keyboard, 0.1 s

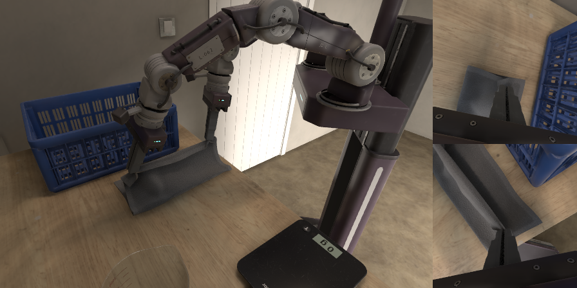R -13 399 699, -14 98 -13, -28 9 96, 3. L -204 399 531, -38 93 3, -58 -26 78, 2. Camera 1378, 1 52 85, 100 -2 0

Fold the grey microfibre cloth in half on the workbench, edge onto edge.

R> a7 f15 w8 e1 x3 L> a6 f15 w7 x2
